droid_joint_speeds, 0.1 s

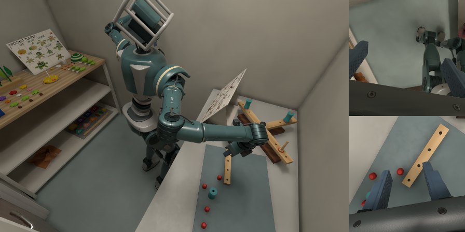R joints 75 135 -86 101 -63 90 -118, 101 -577 203, 5 32 -95, 99 -13 1, 47. L joints 155 85 -119 125 -65 115 -136, 284 362 351, 1 0 -100, -1 -100 0, 110. Torso joints 431. Base. Camera -358 -762 865, 43 56 -71, 79 -61 0

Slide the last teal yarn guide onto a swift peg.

[0.06, 0.22, -0.39, -0.50, -0.09, 0.02, -0.90, 0.57, 0.01, -0.02, 0.01, -0.02, 0.03, 0.02, 0.00, 0.00, -0.011, 0.000, 0.000, 0.00]
